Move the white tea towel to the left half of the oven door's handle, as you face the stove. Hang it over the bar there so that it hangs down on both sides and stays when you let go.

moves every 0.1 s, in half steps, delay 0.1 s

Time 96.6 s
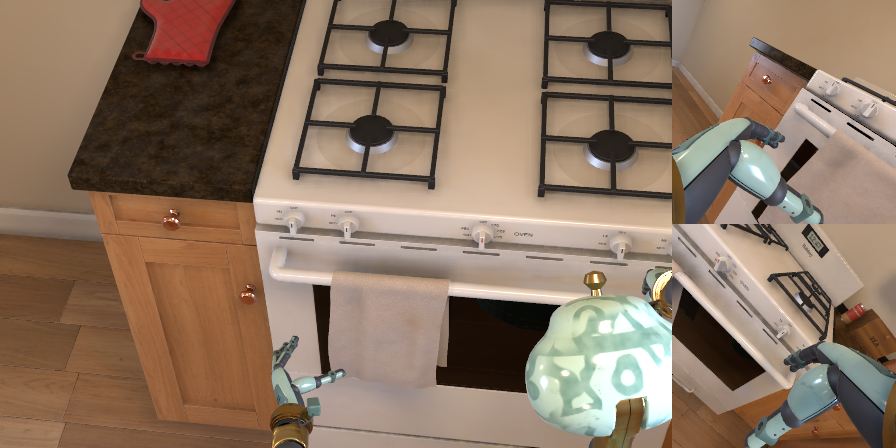C547 R596816493500600500515500599081t513490603i518589604m503590605e626768423 L473862511562519576577500437081t513510603i518413605m503411606e457820423

done
